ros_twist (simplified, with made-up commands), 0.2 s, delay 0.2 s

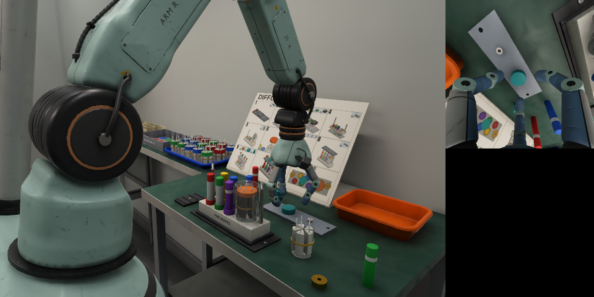R 424 1 50, 1 0 -100, -45 89 0, 61, tips 0 -39 146, 33 19 146, -34 19 146. Base. Camera -169 -441 360, 63 73 -25, 76 -65 0

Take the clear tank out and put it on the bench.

twist: {linear: {x: -0.174, y: 0.006, z: 0.207}, angular: {x: 0.02, y: 0.01, z: -1.02}}
gripper: {position: 0.061}
thumb: {thumb_x: 0.000, thumb_y: 0.000, thumb_z: 0.000}
index: {index_x: 0.000, index_y: 0.000, index_z: 0.000}
middle: {middle_x: 0.000, middle_y: 0.000, middle_z: 0.000}
cmd_vel: {linear: {x: 0.000, y: 0.000}, angular: {z: 0.00}}
